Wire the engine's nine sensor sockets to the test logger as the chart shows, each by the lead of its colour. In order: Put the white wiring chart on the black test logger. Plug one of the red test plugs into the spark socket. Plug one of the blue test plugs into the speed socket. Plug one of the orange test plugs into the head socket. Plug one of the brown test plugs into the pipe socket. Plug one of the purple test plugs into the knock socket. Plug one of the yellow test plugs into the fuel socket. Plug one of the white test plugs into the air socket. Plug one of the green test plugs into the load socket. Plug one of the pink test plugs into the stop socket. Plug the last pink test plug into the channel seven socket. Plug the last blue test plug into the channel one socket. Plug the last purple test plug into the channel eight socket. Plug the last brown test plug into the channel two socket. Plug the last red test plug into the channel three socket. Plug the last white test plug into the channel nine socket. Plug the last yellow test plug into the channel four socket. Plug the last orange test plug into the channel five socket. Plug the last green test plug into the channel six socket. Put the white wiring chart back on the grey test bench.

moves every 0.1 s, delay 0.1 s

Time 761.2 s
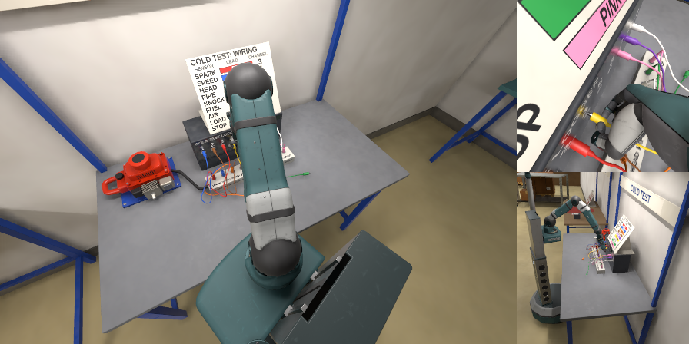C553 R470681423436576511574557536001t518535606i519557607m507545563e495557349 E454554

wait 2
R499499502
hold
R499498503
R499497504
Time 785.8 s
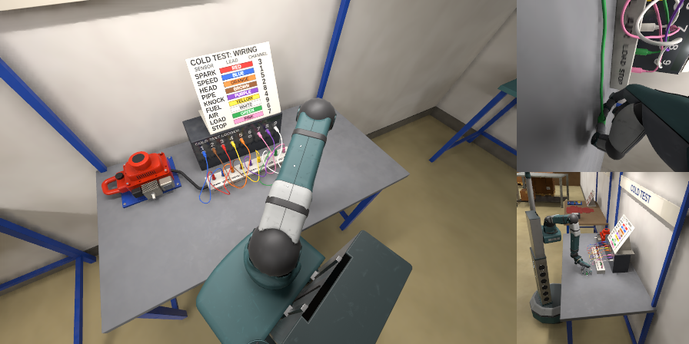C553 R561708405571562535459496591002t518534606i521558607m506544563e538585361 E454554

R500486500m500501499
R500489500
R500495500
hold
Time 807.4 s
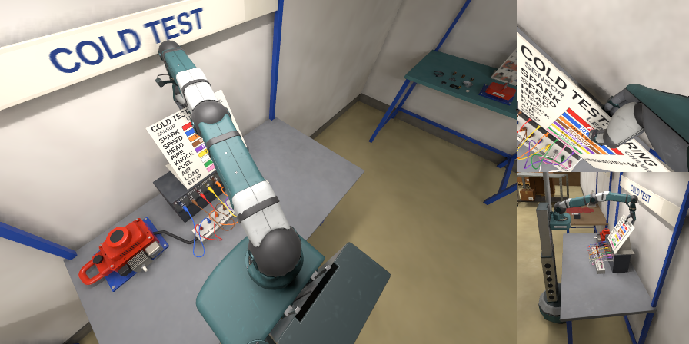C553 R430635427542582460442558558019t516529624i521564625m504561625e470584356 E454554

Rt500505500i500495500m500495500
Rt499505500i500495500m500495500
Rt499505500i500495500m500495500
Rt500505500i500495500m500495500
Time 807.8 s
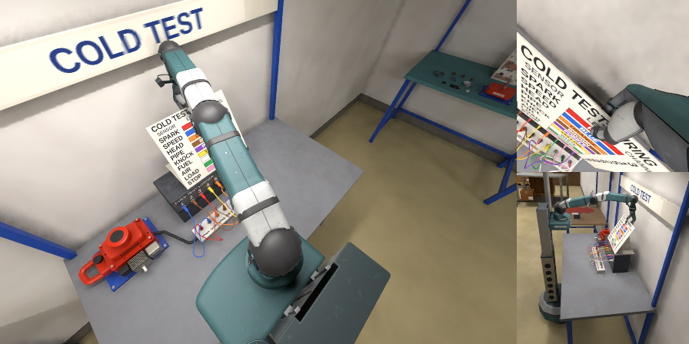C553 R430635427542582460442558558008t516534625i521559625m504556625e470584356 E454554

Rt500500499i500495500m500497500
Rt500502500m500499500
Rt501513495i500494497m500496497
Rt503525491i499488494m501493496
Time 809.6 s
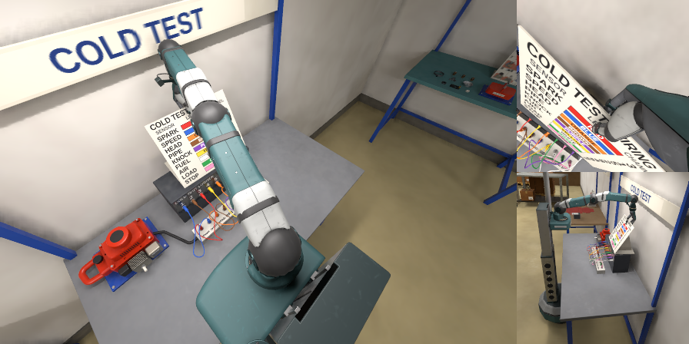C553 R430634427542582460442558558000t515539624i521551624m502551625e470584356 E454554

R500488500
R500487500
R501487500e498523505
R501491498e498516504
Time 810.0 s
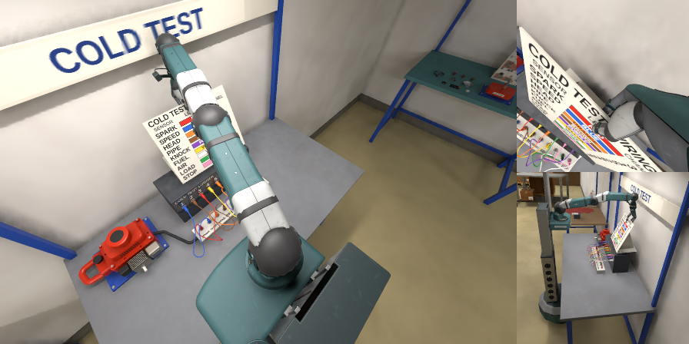C553 R430629427541582461442557558000t516539624i521552624m502551625e470587357 E454554

R501495498t502529486i498483492m503489494e501503500
R501497498
hold
Rm498490495
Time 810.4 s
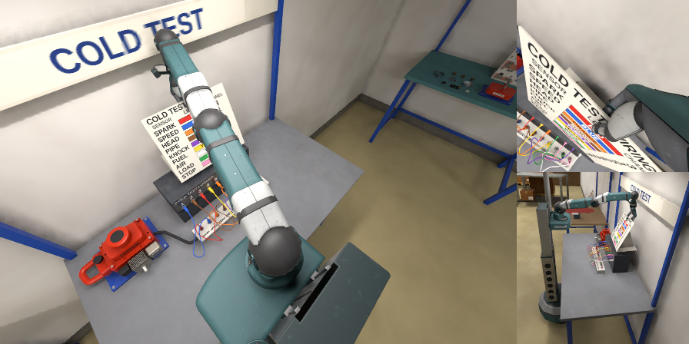C553 R430627426541582461442557558000t516539624i521552624m505551625e469591358 E454554

hold
hold
hold
R507498498e508466491
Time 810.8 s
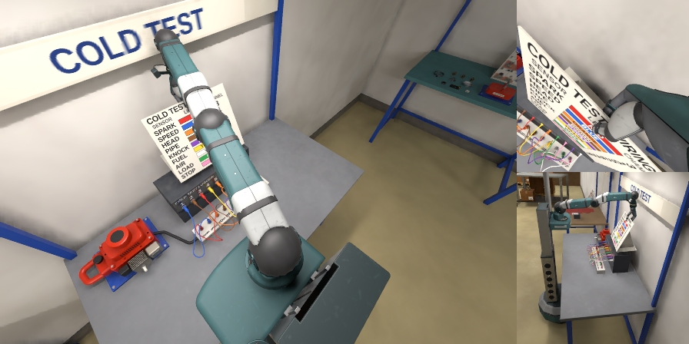C553 R430627426542582460442557558000t515539624i521551624m505551625e469591358 E454554

R515498496500499500500
R526496491500498500500
R535497489500496500500
R541498488500496499500i499484492m500489494
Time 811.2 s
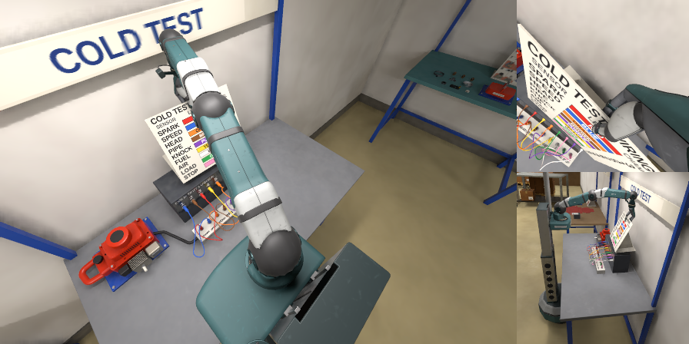C553 R436627425542582461441558557000t515539624i521551624m505551625e474574353 E454554

R545500487499496499500
R546502487499497499500
R546503487499497499500
R545503487500497499500
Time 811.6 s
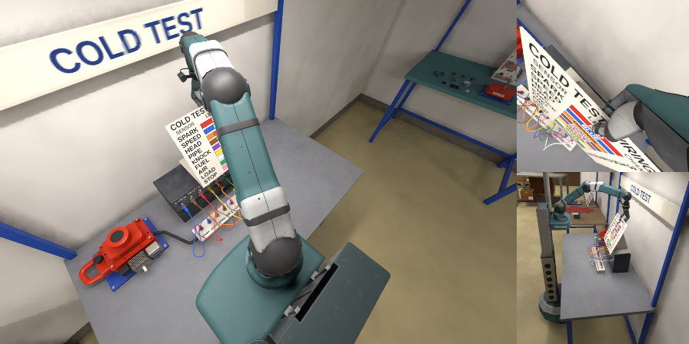C553 R454627420545581463439558553000t515539624i520551624m505551625e485557345 E454554

R545502488500497500500
R545502488499498499500
R545503487499498499500
R545503487499498499500
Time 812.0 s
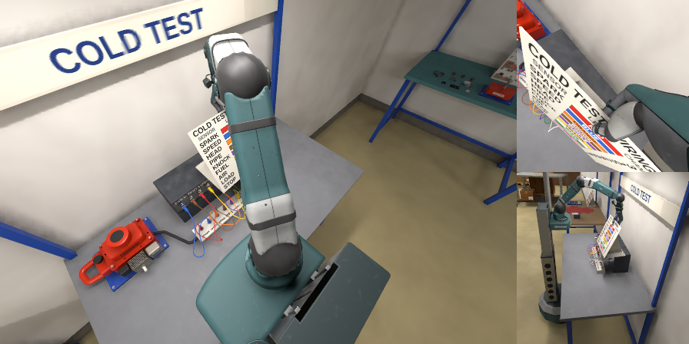C553 R474629414547581465437559551000t515539624i520551624m505551625e494548338 E454554

R545503488
R545504488499499500500
R545506487
R545507487
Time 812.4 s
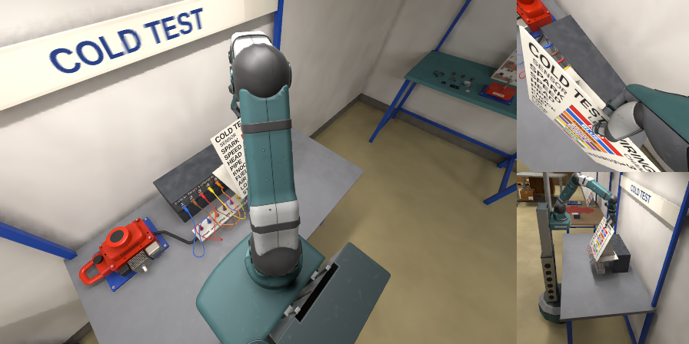C553 R494631409548581465436559549000t515539624i520551624m505551625e502542333 E454554

R544508487
R544510487499500500500
R543512487
R542516487500501500500
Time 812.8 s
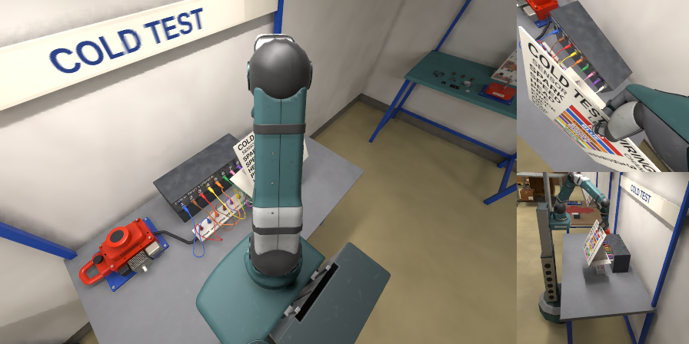C553 R513635403548580465436560548000t515539624i520551624m505551625e509540330 E454554

R541519487500502500500
R538522487499502500500
R535526487499502500500
R532531488500503500500
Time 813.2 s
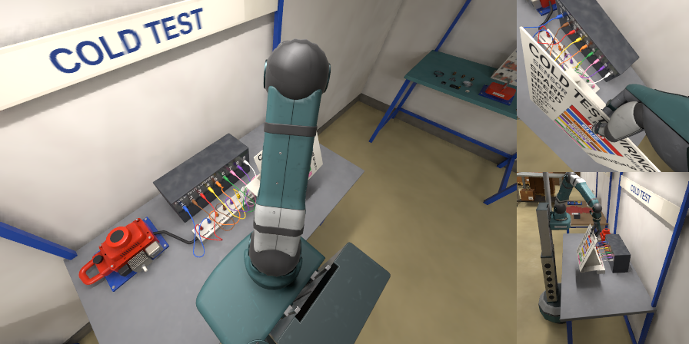C553 R531643398547580463437560550000t515539624i520551624m505551625e515540329 E454554

R529534488500503500500
R526537488500502500500
R523538490500502500500
R518539493
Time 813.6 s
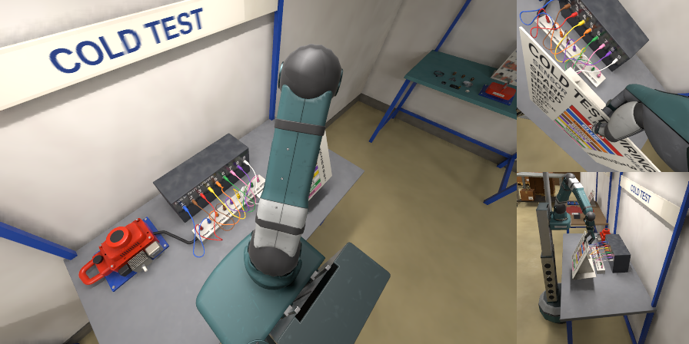C553 R544658392546580461439560552000t515539624i520551624m505551625e522543334 E454554

R511541497
R502541502500499500500
R493539507500497500500
R489531509
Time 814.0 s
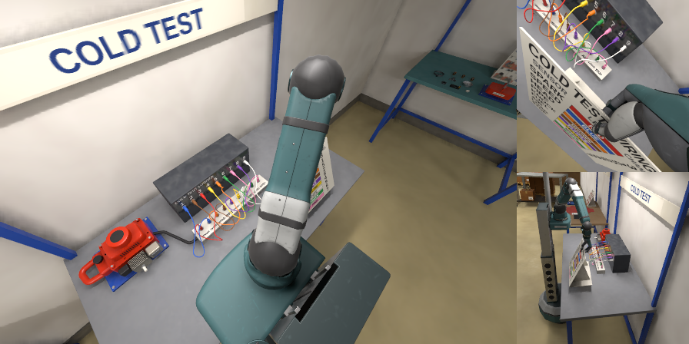C553 R549675391545580460440560552000t515539624i520551624m505551625e527551342 E454554

R489522508501497499500
R493513505
R496507502500498500500
R498504502
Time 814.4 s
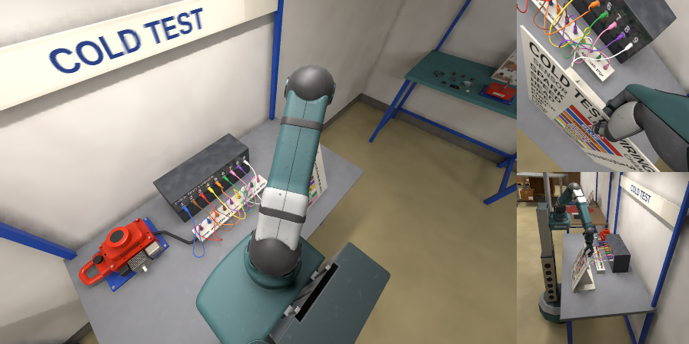C553 R545686394547580462438560550000t515539624i520551624m505551625e526558349 E454554

R498503502
R497502502
R497501501501499500500
R498501501
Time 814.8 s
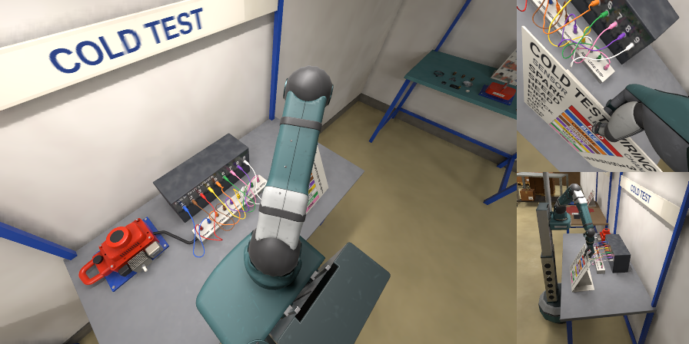C553 R544688395547580462437560549000t515539624i520551624m505551625e526560350 E454554

hold
R499501501
hold
hold
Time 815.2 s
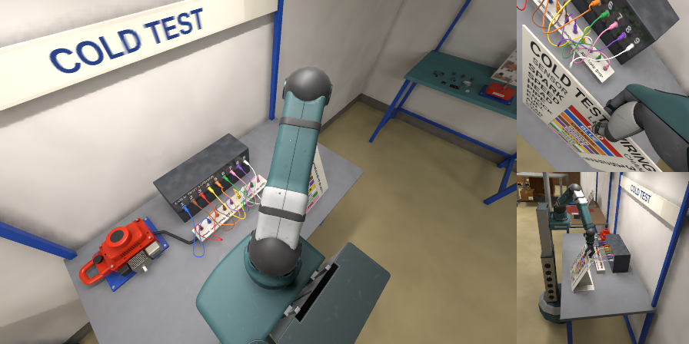C553 R544688395548580463437560549000t515539624i520551624m505551625e526560350 E454554

R500500500
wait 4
R500499500
hold
hold
hold
R500500500t502520492i500490496m500493496
Rt500505498i500498499m500498499
Rt500498500i500501500m500501500
Rt500497500i499503500m500504500
Rt500494500i500507500m500509500
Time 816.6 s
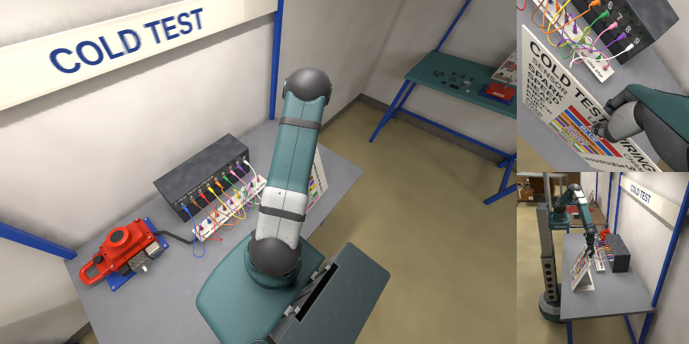C553 R544688395548580463437560549001t515537624i521553625m505552625e526560350 E454554

Rt500481499i500518500m500518500
Rt500471499i500529500m500525500
Rt500466500i500537501m499535500
Rt500468499i500536499m499538500
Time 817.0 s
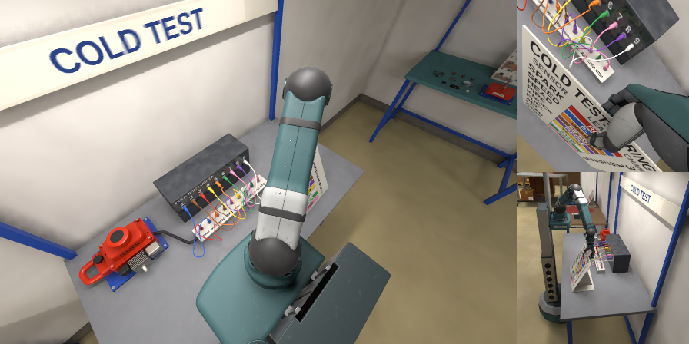C553 R544688395548580463437560549044t516515624i521575625m505573625e526560350 E454554

Rm499527500
Rt500488498
hold
Ri500501500
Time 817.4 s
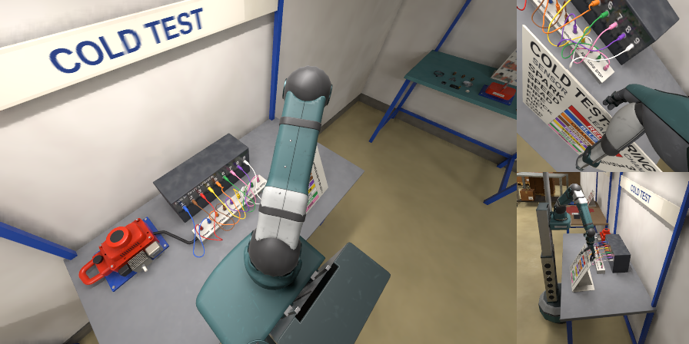C553 R544688395548580463437560549096t515489623i521605624m504606626e526560350 E454554

hold
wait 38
R499498501
R496492503500499500500
R494484504500498500500
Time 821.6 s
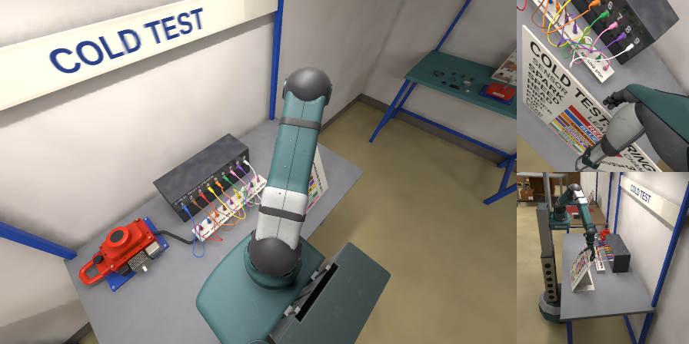C553 R543688396548580463437560549096t515488623i521606624m504606626e525559350 E454554

R493473505500498500500
R496464503
R503456498500501500500
R512456490499503500500
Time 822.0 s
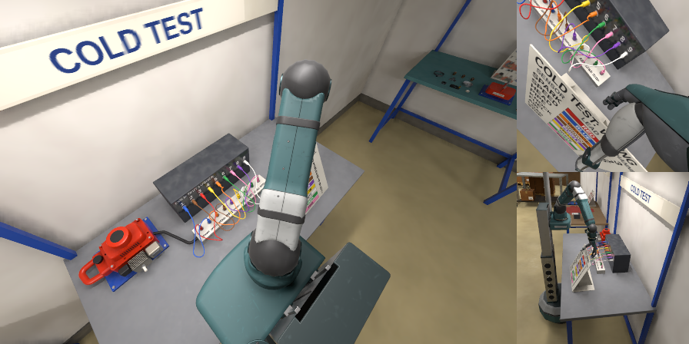C553 R541677397549580465436560548096t515488623i521606624m504606626e523554345 E454554

R525467479499507500500
R534480472500511500500
R534490472500511500500
R529494476499509500500
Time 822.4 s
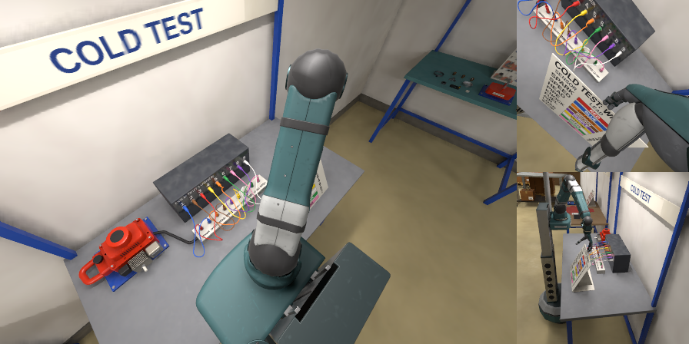C553 R550663389545580460441560554096t515488623i521606624m504606626e526545335 E454554

R521497482499507500500
R514499488500505500500
R507499495
hold
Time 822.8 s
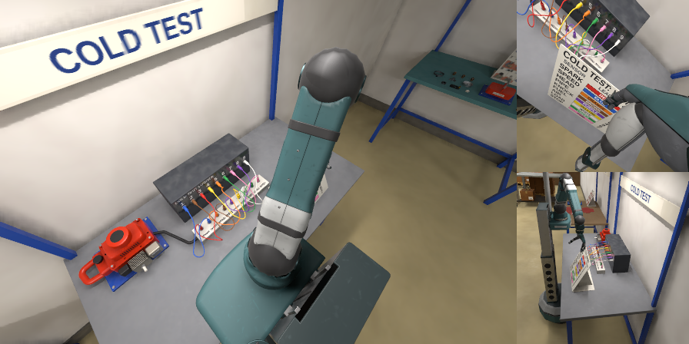C553 R560661381540580455447560560096t515488623i521606624m504606626e529543330 E454554

hold
hold
hold
R500500499
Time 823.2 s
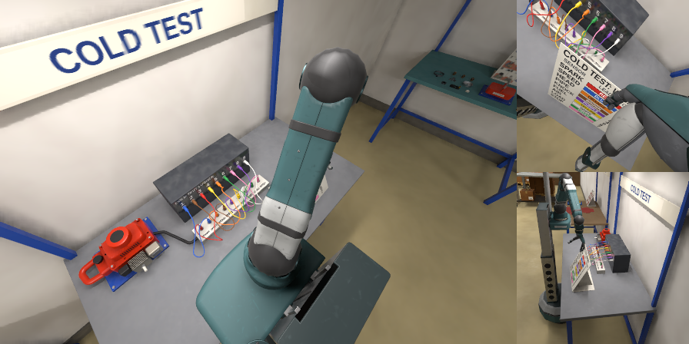C553 R560661381540580455447560560096t515488623i521606624m504606626e530543329 E454554

hold
hold
hold
hold
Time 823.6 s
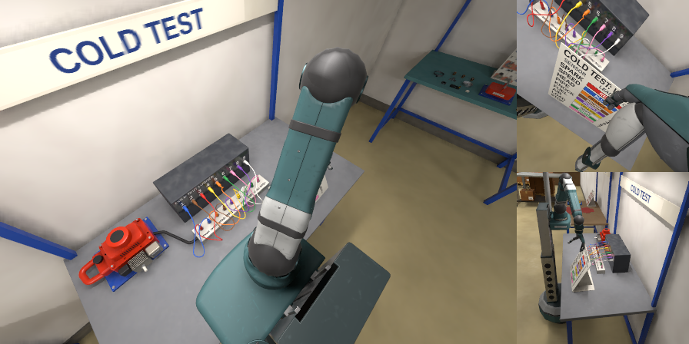C553 R560661381540580455447560560096t515488623i521606624m504606626e530543329 E454554

hold
hold
hold
hold
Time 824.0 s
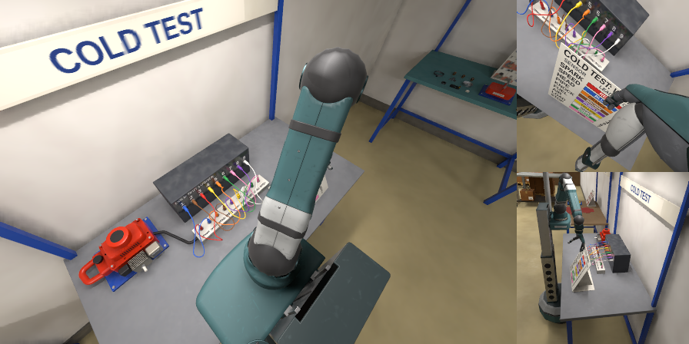C553 R560661381540580455447560560096t515488623i521606624m504606626e530543329 E454554

done
